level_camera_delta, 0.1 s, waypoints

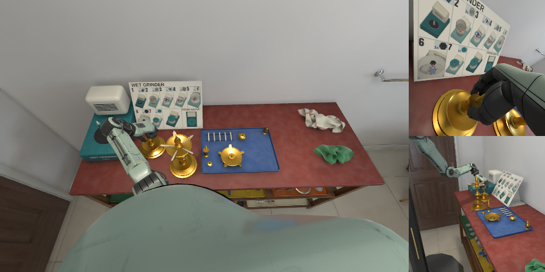R -311 824 531, -1 100 1, 73 0 69, 24, tips 20 31 148, 31 75 149, 8 74 149, -14 51 68. Base. Head -23 57. Camera 939, 0 84 55, 100 0 0

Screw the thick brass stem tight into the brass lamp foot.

R502499499500543500485t500513497i499494498m500494498r500500500 B500500500
